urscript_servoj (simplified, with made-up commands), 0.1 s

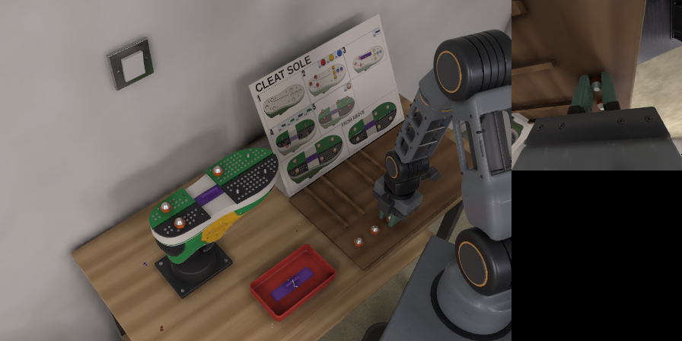R joints 40 34 137 -1 9 -110, 283 -188 24, 0 0 -100, -94 33 0, 18. Torso joints 516. Camera 141 633 1118, 34 -54 -77, -85 -52 -1
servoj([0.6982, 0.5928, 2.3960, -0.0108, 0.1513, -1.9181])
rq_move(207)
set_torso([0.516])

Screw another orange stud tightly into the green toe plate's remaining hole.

servoj([0.6914, 0.5084, 2.4142, -0.0080, 0.2175, -1.9927])
rq_move(255)
